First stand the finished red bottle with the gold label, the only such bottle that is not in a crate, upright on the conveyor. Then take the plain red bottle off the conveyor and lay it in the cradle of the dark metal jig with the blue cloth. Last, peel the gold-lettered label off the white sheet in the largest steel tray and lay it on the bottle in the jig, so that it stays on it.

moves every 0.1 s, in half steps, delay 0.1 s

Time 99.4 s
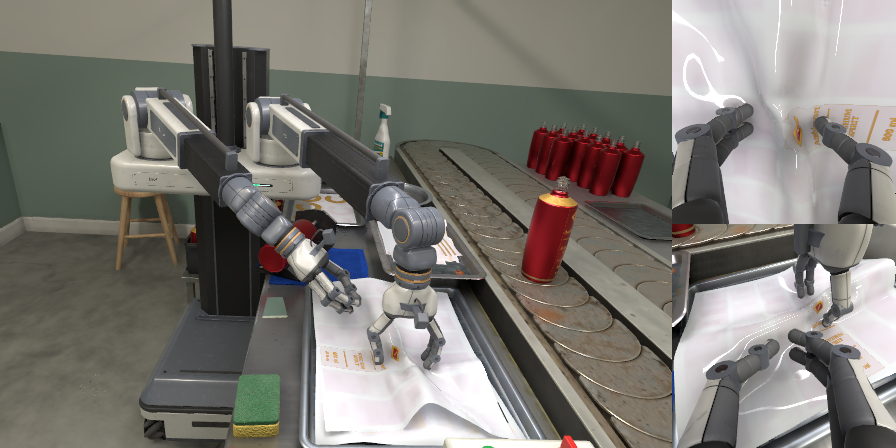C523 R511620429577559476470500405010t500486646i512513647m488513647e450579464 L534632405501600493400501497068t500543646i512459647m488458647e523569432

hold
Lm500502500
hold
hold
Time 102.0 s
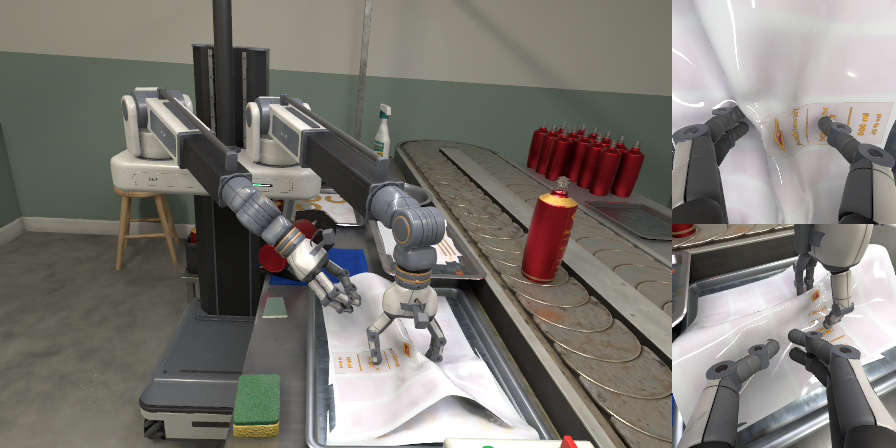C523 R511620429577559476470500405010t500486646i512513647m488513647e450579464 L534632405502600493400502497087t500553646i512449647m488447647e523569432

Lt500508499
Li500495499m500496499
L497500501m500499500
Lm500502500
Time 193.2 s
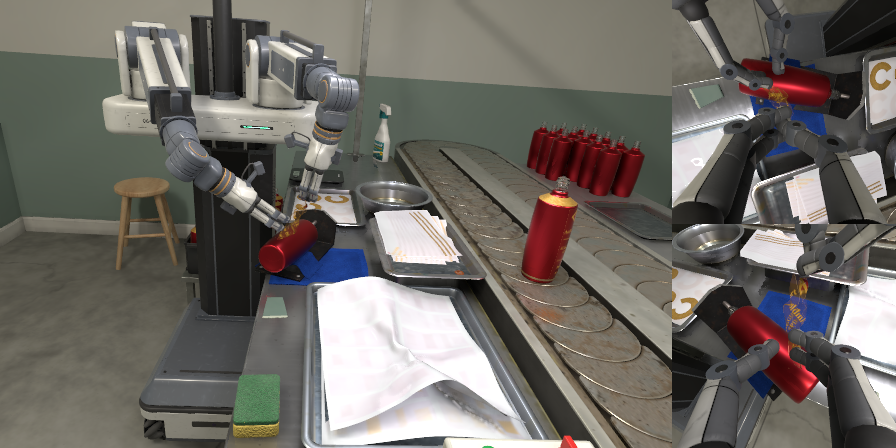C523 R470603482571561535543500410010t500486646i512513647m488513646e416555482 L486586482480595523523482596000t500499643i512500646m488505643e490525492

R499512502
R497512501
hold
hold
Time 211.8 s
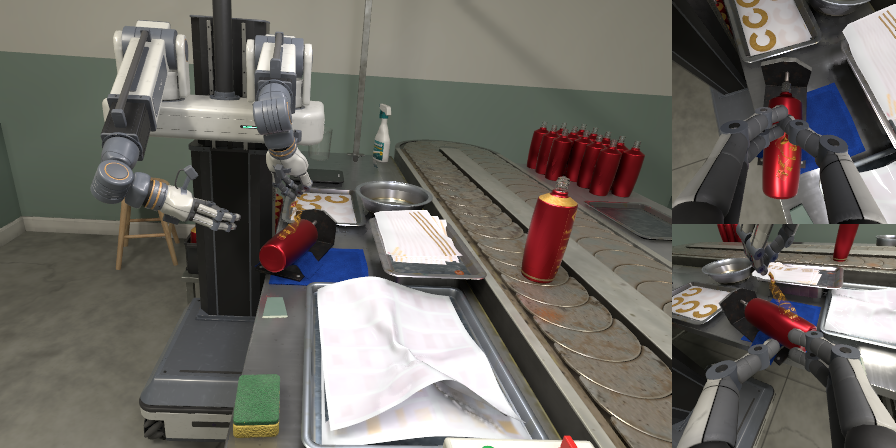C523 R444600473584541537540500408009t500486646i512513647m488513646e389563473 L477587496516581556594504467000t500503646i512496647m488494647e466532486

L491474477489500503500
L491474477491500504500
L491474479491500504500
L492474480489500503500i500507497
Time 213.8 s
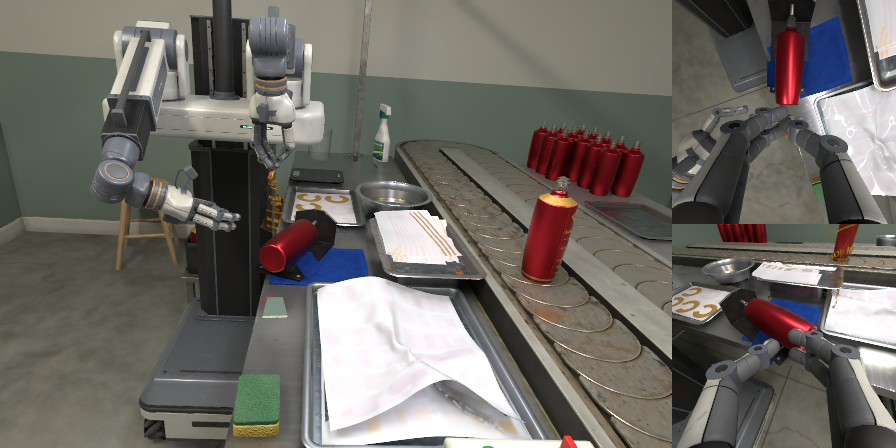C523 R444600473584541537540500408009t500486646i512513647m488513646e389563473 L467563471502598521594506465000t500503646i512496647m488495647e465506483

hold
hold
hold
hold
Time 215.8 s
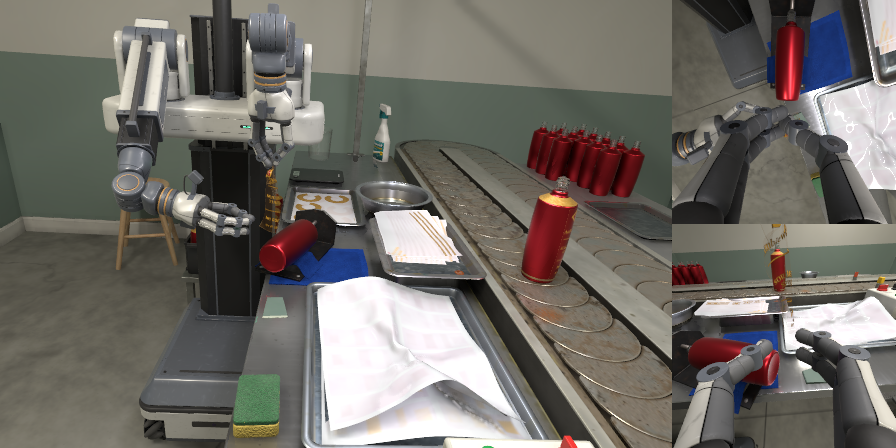C523 R454597464598519494494500400025t500478646i512521647m488520646e391571487 L467563470502598520593506465000t500503646i512496647m488495647e465506483

R522502496500508496500
R526502498
R525502500500502500500
R523500499
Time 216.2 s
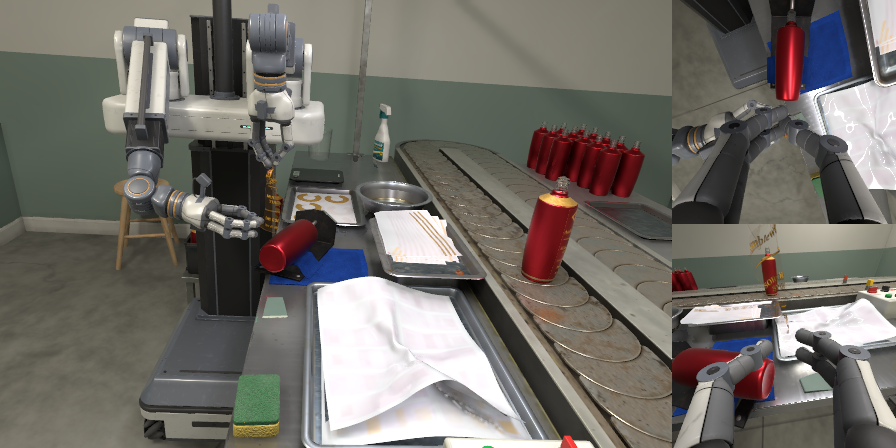C523 R460598463598517490490500400025t500478646i512521647m488520646e395572488 L467563470502598520593506465000t500503646i512496647m488495647e465506483

R521500499
R513500500
hold
hold
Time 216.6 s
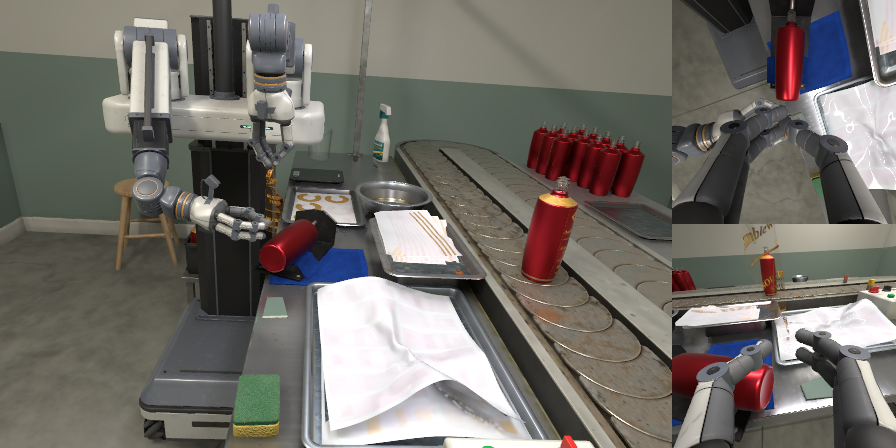C523 R463598462598517490490500401025t500478646i512521647m488520646e397573488 L467563470502598520593506465000t500503646i512496647m488495647e465506483

hold
Rt500505500i500495500m500496500
hold
Rt500505500i500495500m500496500
Rt500505500i500495500m500495500
Rt500505500i500495500
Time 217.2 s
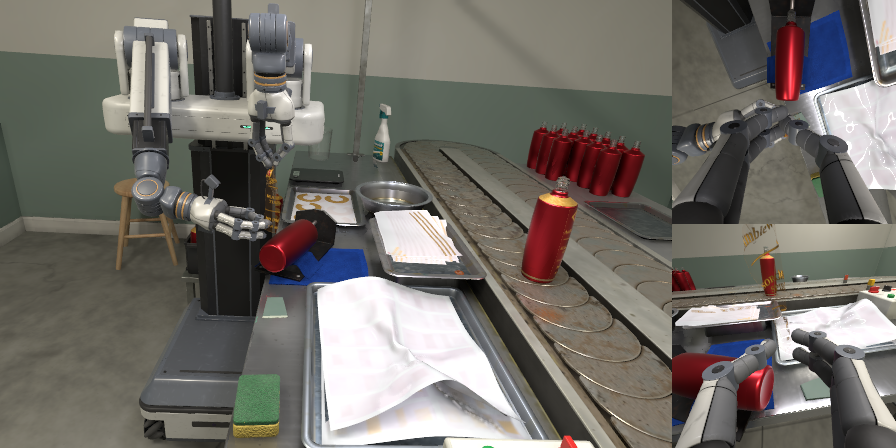C523 R463598462598517490490500401014t500484646i512515647m488516646e397573488 L467563470502598520593506465000t500503646i512496647m488495647e465506483

Rt500505500i500495500m500495500
Rt500505500i500494500m500495500
Rt500505500i500494500m500495500
Rt500505500i500494500m500495500
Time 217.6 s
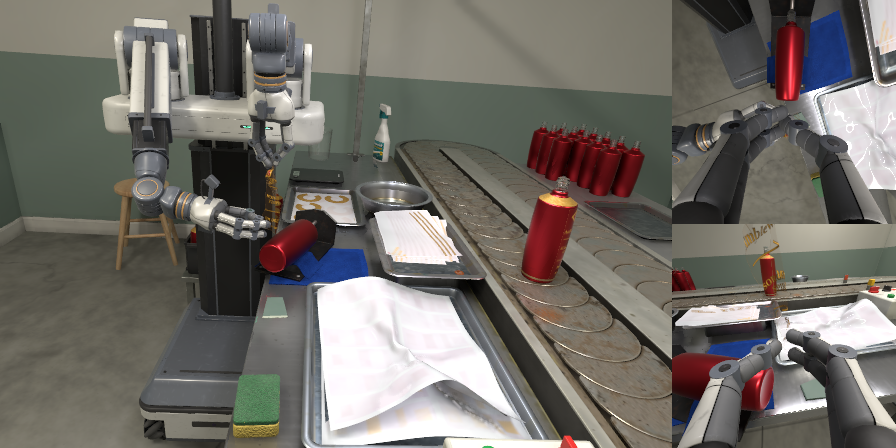C523 R463598462598517490490500401002t500491646i512508647m488510647e397573488 L467563470502598520593506465000t500503646i512496647m488495647e465506483

Rt500505500i500494500m500495500
Rt500505500i500494500m500495500
Rt500505500i500494499m500495500
Rm500495500
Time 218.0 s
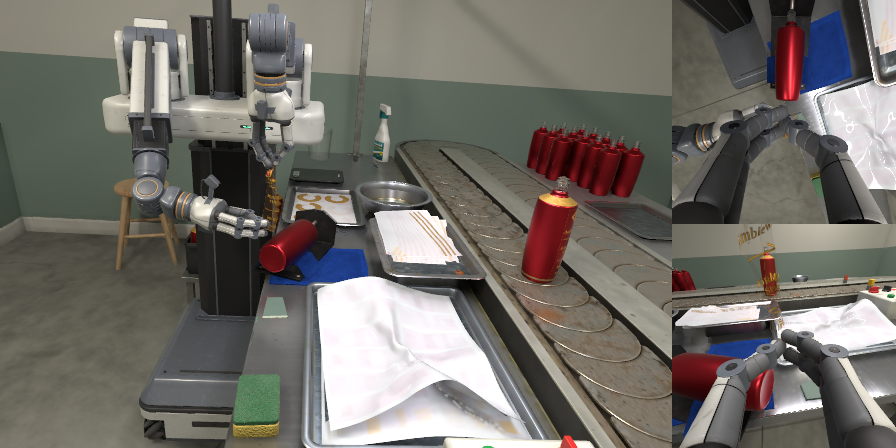C523 R463598462598517490490500401000t500494647i512505648m488505647e397573488 L467563470502598520593506465000t500503646i512496647m488495647e465506483

Rt500504498m500498499
Rt500508496i500491496m500495497
Rt500510495i500490496m500494497
hold
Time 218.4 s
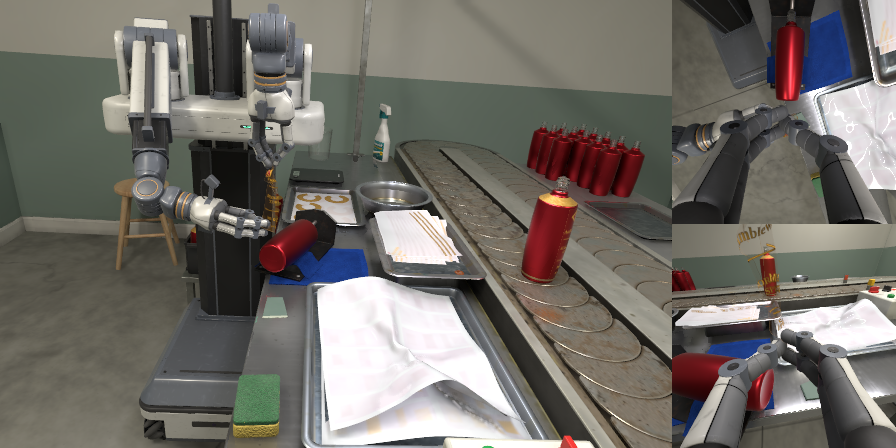C523 R463598462598517490490500401000t500495646i512504648m488503646e397573488 L467563470502598520593506465000t500503646i512496647m488495647e465506483

hold
hold
hold
hold
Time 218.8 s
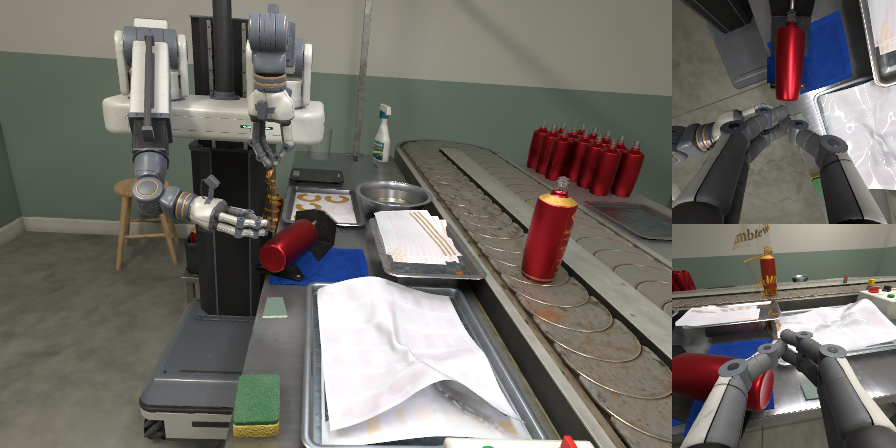C523 R463598462598517490490500401000t500495646i512504648m488503646e397573488 L467563470502598520593506465000t500503646i512496647m488495647e465506483

hold
hold
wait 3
R500500500500496500500 L502500505501500503500
R501500498499492502500 L506504510503502504500
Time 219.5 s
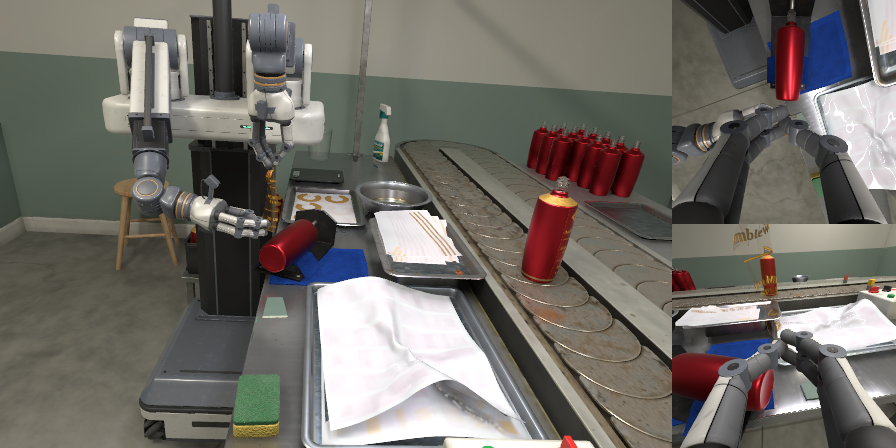C523 R463599462598517491491501400000t500495646i512504648m488503646e397573487 L467563471501598520593506465000t500503646i512496647m488495647e465506483

R504502497500488504500 L510508512504502505500
R506502497499484506500 L513510514504502505500
R505504496501480507500 L515514519506500505500
R505504496501478507500 L518518523508500506500
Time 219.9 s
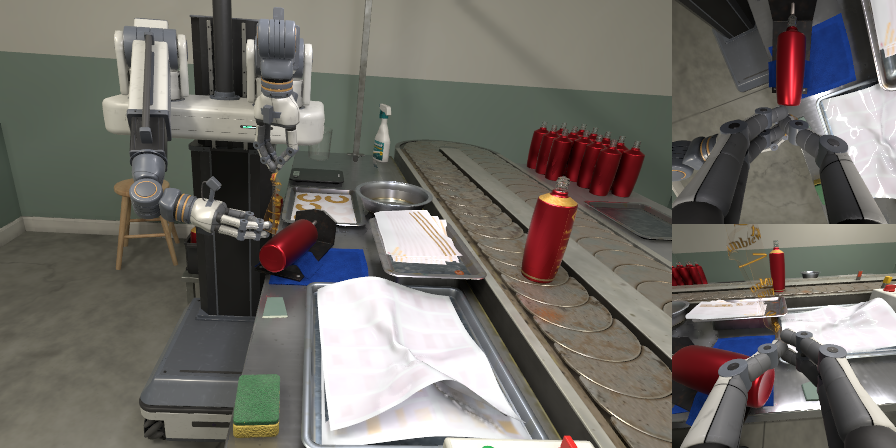C523 R464600462598521502502500400000t500495646i512504648m488503646e398572481 L470566474498597524593511464000t500503646i512496647m488495647e469509484

R506506497500476509500 L518518525510500507500
R506504497498476508500 L517518524510502507500
R505502496498476508500 L515520524508502506500
R504502497498476508500 L512520524509502505500
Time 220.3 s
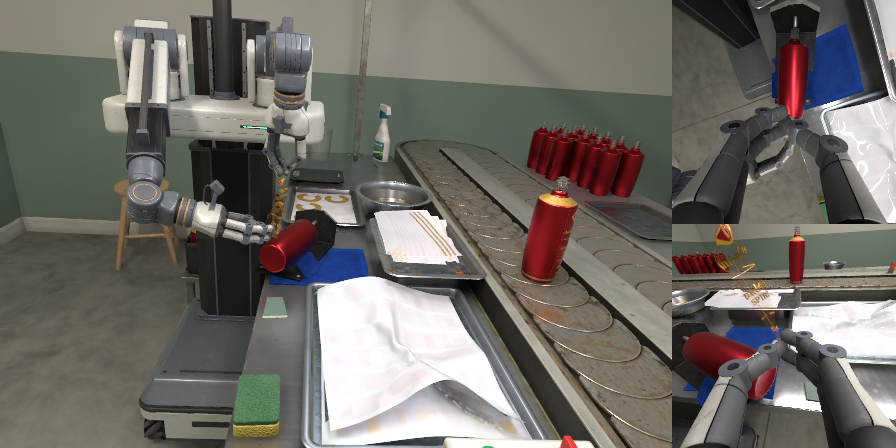C523 R465601461594527519520500402000t500496646i512504648m488503646e401571470 L473570479493595530592519464000t500503646i512496647m488496647e474513485

R503500499499478506500 L511520526509500505500
R502500501497478505500 L511522526510502503500
R504498502496478507500 L509520525510502503500
R504500505496478507500 L509520525510502503500
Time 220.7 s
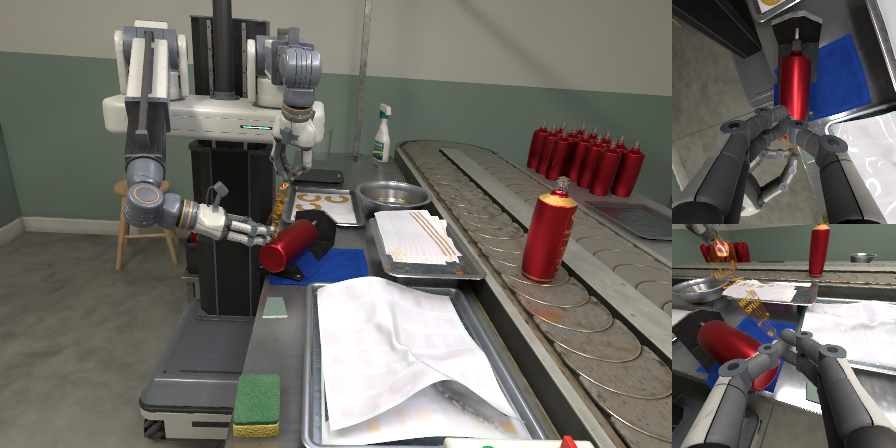C523 R465602461590531532534500406000t500496646i512504648m488503646e404571464 L476574483491593536591523465000t500503646i512496647m488496647e476517486

R505500507497480505500 L509522525510502503500
R505498507497480505500 L509524525511502501500
R504498509497478505500 L510522523511502501500
R505498512497478505500 L509522523511502501500
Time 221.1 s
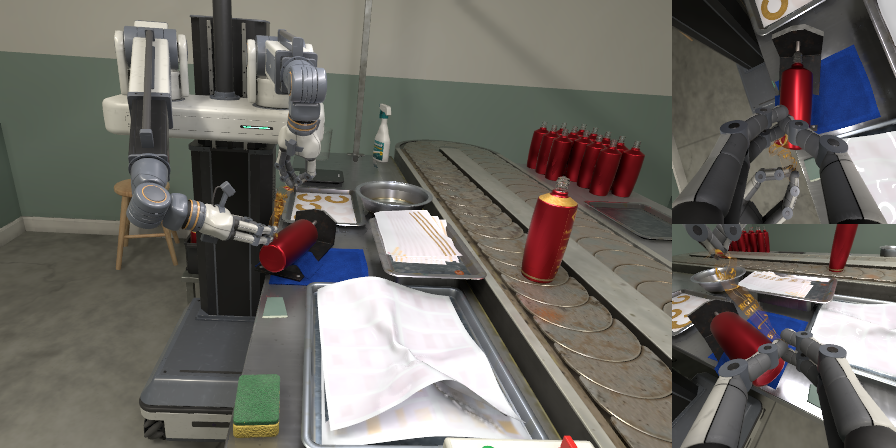C523 R466602463581536546550500413000t500496646i512504648m488503646e410568456 L478580489489589544590528466000t500503646i512496647m488496647e479524486

R506498510497480505500 L508522524509502500500
R506496510496480507500 L509522525508504502500
R505496512495478506500 L509522525509504505500
R505496512495476504500 L508522524509502505500
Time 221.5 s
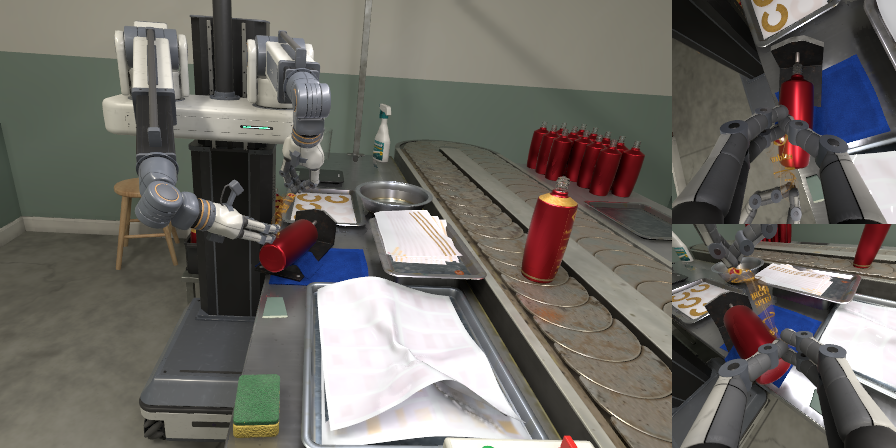C523 R467602465571541557562500422000t500496646i512504648m488503647e416566452 L480585494489586551588532466000t500503646i512496647m488496647e481529487

R504494513495476504500 L505522525508502502500
R505492516495476504500 L502522526508502502500m500504498
R502490517495476504500 L501524528509502505500t500493497
R502490517495478504500 L502522526508502506500
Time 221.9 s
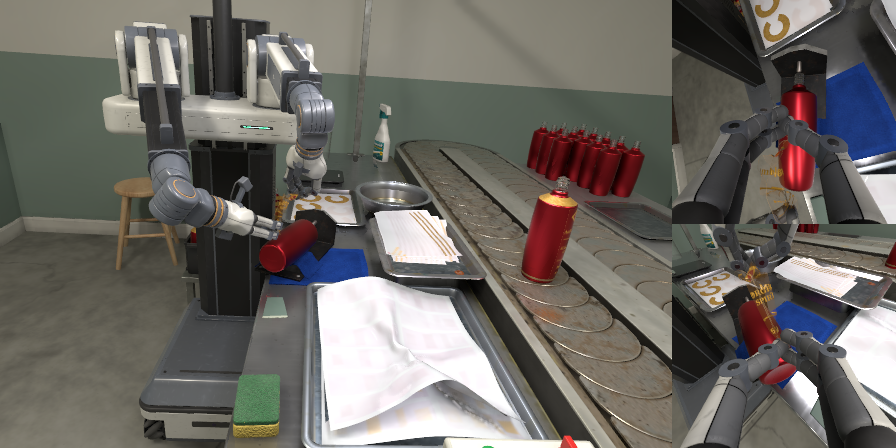C523 R468601468559545567575500434000t500496646i512504648m488503647e423564449 L481590500487582556587536467000t500502645i512496647m488497646e482535489

R502490517495480504500 L500520522507502504500
R501492516495482504500 L500516518505502503500
R501494512496486503500 L499512515
R503494508497490501500 L501506512502502501500
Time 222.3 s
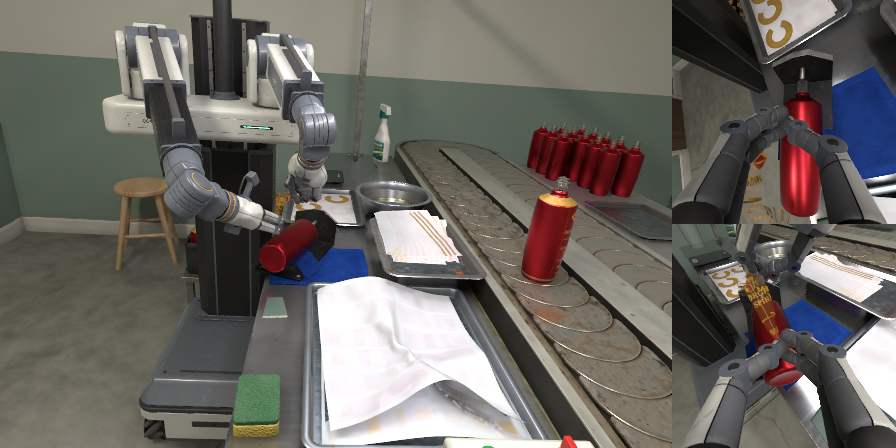C523 R468600471548549572583500444000t500496646i512504648m488503647e429561449 L481594503486579560586540467000t500502646i512496647m488496646e483539490

R500494504
hold
hold
hold
hold
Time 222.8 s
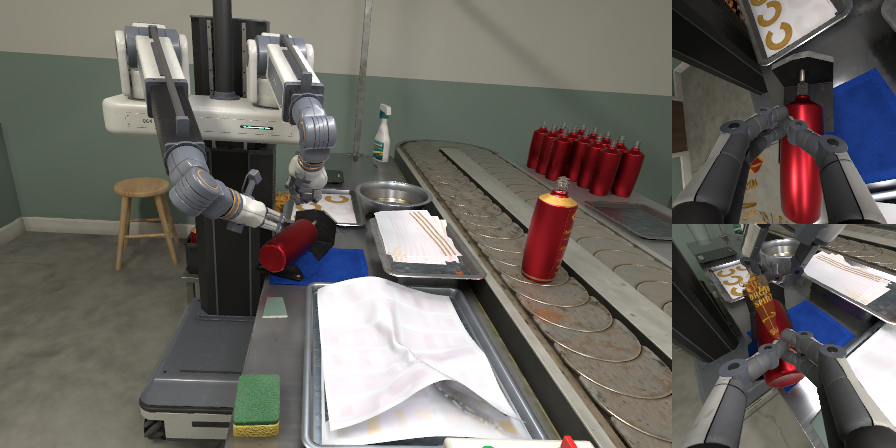C523 R468600472547549573584500446000t500496646i512504648m488503647e430560449 L481595504486579560585540467000t500502646i512496647m488496646e483540490

R499498502
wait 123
L508500502495496506500
L517500502491492513500
L527500505486490518500
R499498502497500501500 L534502504483488520500
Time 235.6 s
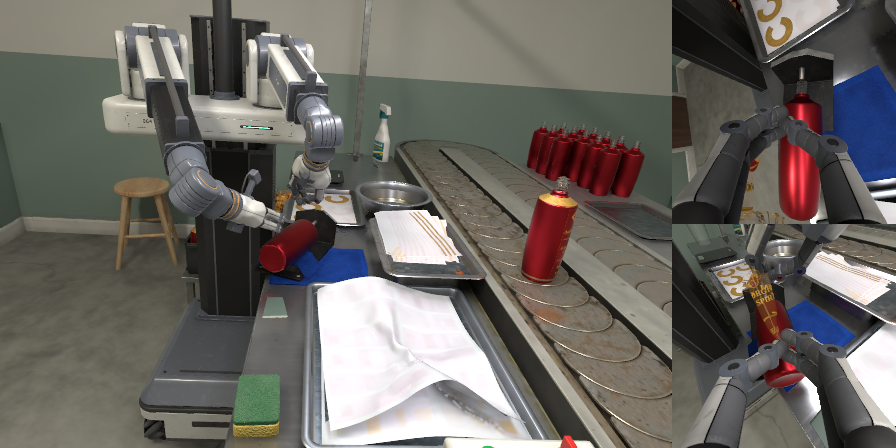C523 R468600472547549573584500446000t500496646i512504648m488503647e430560449 L483595504479580556584544468000t500502646i512496647m488496646e490539493

R502494505492502503500 L537502503481486524500
R503490511488504505500 L536502501479484523500
R504488513483506507500 L532500499478482520500
R505488516480506508500 L530500498478480520500
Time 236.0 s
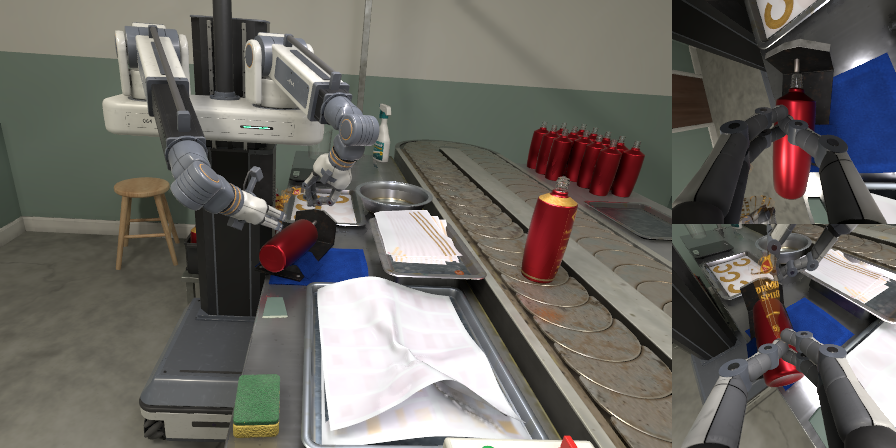C523 R469599473547554570583499445000t500496646i512504648m488503647e430557452 L490596504462582543579553470000t500502646i512496647m488496646e501539498

R505486516479506509500 L531502496478480520500
R506486514479508509500 L530502498478480520500
R505486516479508509500 L528500499479482518500t500502500i500500499m500498500
R507486517479506509500 L523500499481484515500t500503500
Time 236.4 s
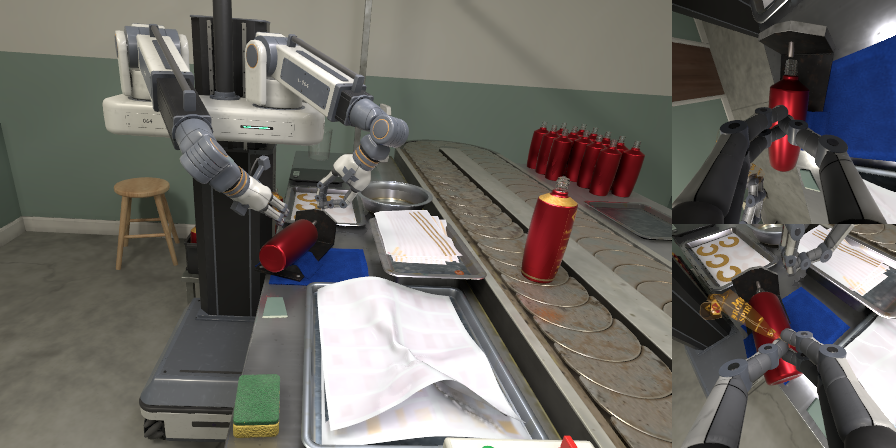C523 R470597476546568557580496440000t500496646i512504649m488503647e431547464 L497597502443579521574561473000t500502646i512496647m488496646e517541508

R507488517479506509500 L517500498486488510500t500503500i500500499
R506488519479506509500 L512500499492492507500t500500499i500502499m500501500
R506488519479504509500 L506500501495496504500t500498499
R505488521479504509500 L500498500t500497499i500503499
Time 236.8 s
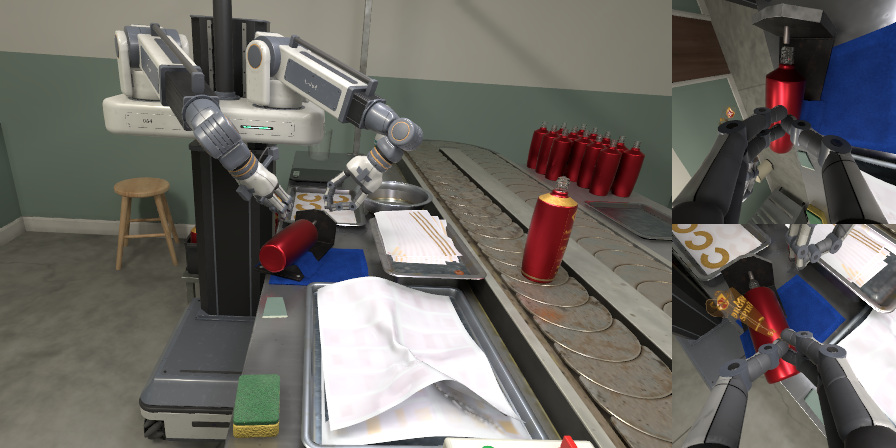C523 R472595479543579544578492438000t500496646i512504649m488503647e433539474 L500597502435576509572564473000t500505645i512496646m488495646e522543512

R505488521479504509500
R507488522480504512500 Lt500498499i500502499
R507490522480504512500 Lt500499499
R505490521479504509500
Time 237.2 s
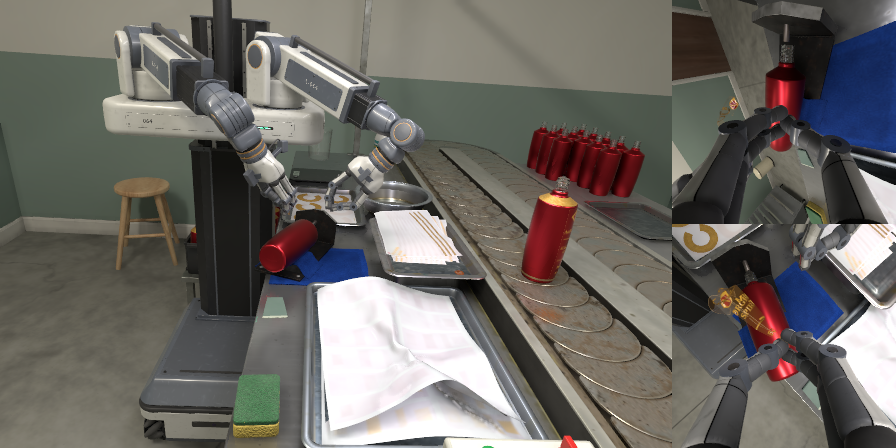C523 R473593483537588530577489437000t500496646i512505649m488503647e436534485 L500597501435576508571564472000t500504645i512496646m488495646e522543512

R505490521479504509500 Lt500498499
R505490521481504510500 Lm500502499
R505492516484502510500
R505494512487502507500
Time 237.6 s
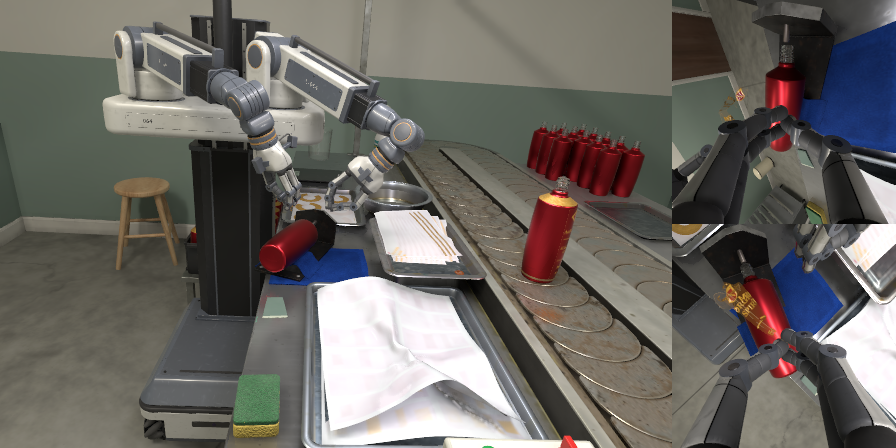C523 R474592486530594516576486437000t500496646i512505649m488503647e439530496 L500597501435576508571564472000t500505645i512496646m488496646e522543512

R501496507
hold
hold
hold
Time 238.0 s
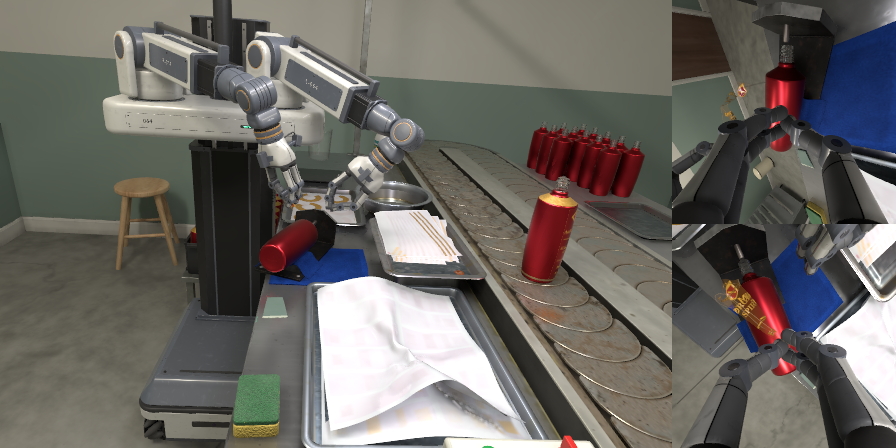C523 R475591487528595512576485437000t500496646i512505649m488503647e440529498 L500597501435576508571564472000t500505645i512496646m488496646e522543512

R499498502
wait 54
R501500507500508500500
R502504514500514500500
R502508522500520500500
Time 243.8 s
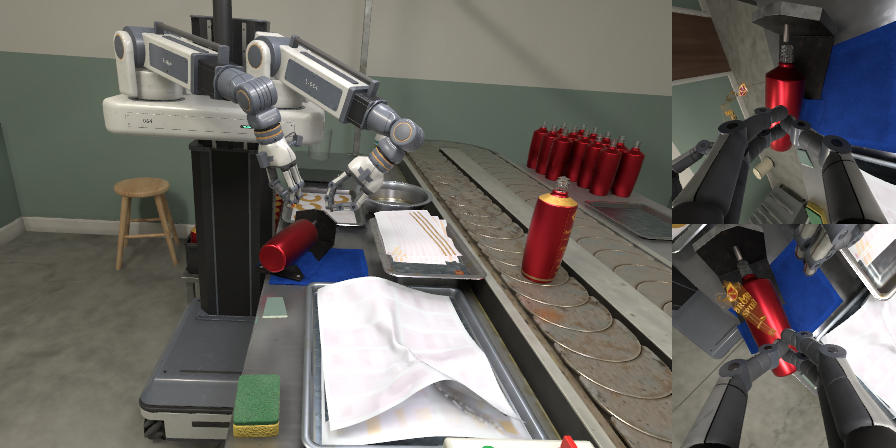C523 R475592489529595511573485433000t500496646i512505649m488503647e440530500 L500597501435576508571564472000t500505645i512496646m488496646e522543512

R504508522500522500500
R506508523500524500500
R504510522500522500500
R503514520500518500500
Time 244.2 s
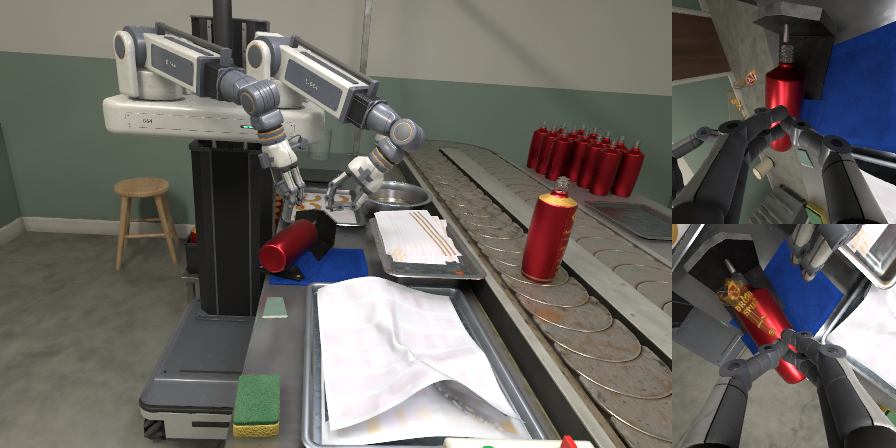C523 R476594493530595506561486422000t500496646i512505649m488503647e440531506 L500597501435576508571564472000t500505645i512496646m488496646e522543512

R502518517500514500500
R501520512500510500500
R500522509
R501522507
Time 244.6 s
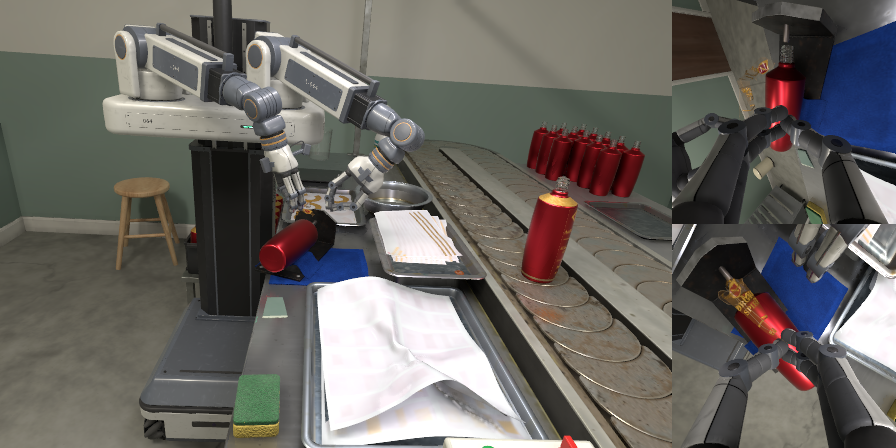C523 R477599496530595504555486418000t500496646i512505649m488503647e440535510 L500597501435576508571564472000t500505645i512496646m488496646e522543512

R500522504
R500520504
R498518504
R498510504
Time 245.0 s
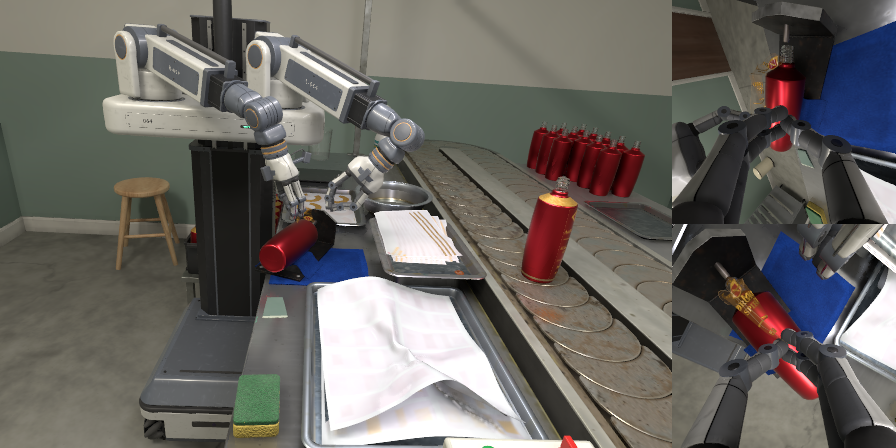C523 R477604497530595504555486418000t500496646i512505649m488503647e440539510 L500597501435576508571564472000t500505645i512496646m488496646e522543512

hold
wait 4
R498496499
hold
hold
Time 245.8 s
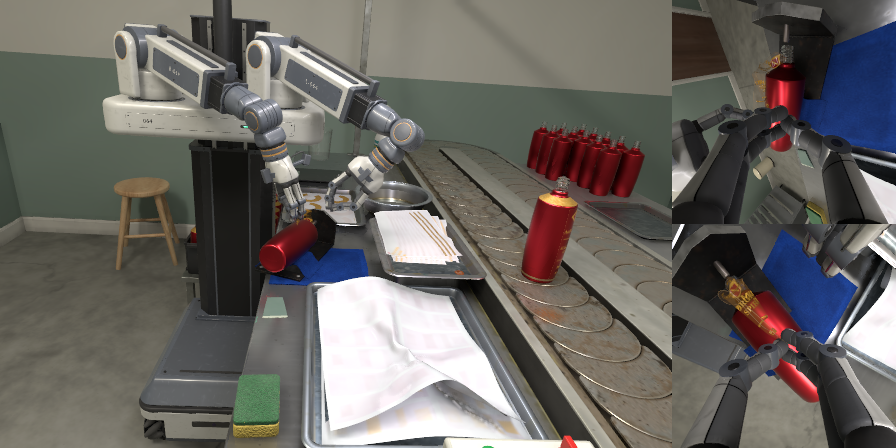C523 R477604497530595504555486418000t500496646i512505649m488503647e440539510 L500597501435576508571564472000t500505645i512496646m488496646e522543512

hold
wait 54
R499502502496502503500
R499504502493502505500
R501504503491500509500
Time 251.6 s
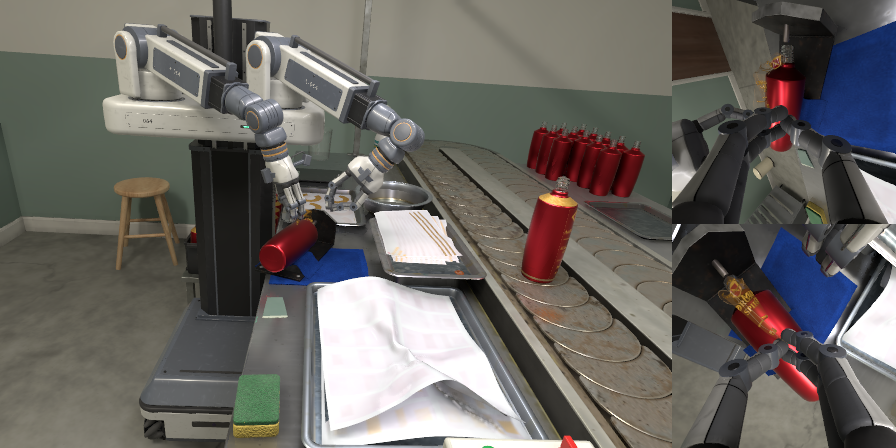C523 R477605497528596501555485418000t500496646i512505649m488503647e441539511 L500597501435576508571564472000t500505645i512496646m488496646e522543512

R501504503491500509500
R501504503491500509500
R498504499494500508500
R497502494495500506500
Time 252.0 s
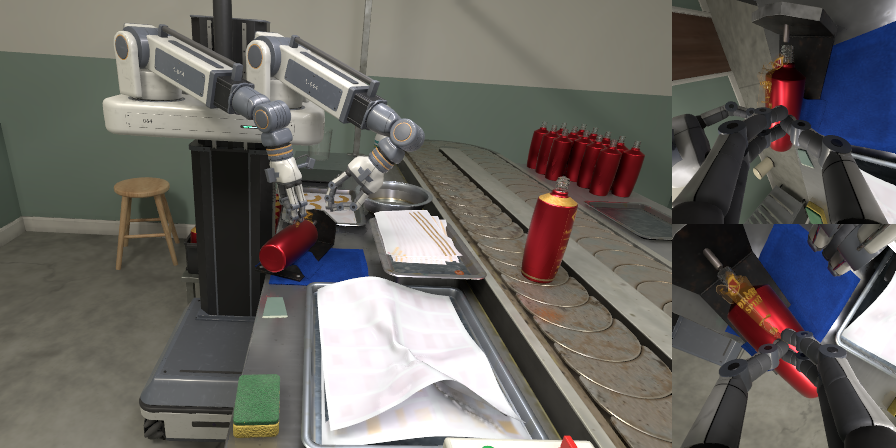C523 R477606497522597496556484419000t500497646i512505649m488503646e444539514 L500597501435576508571564472000t500505645i512496646m488496646e522543512

R494500486495500504500
R491498482
R490498481499500502500
R491498482
